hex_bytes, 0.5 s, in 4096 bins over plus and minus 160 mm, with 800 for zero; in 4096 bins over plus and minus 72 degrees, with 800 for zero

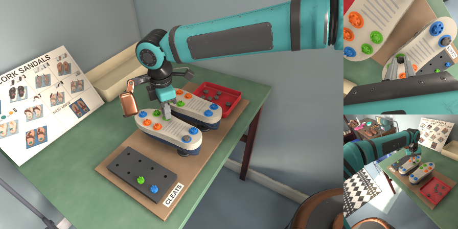R -68 484 538, 0 100 0, 35 0 -94, 19. Camera 610, -7 67 74, 99 10 0

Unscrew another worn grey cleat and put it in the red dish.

B656DC6577FE8038F3FFF
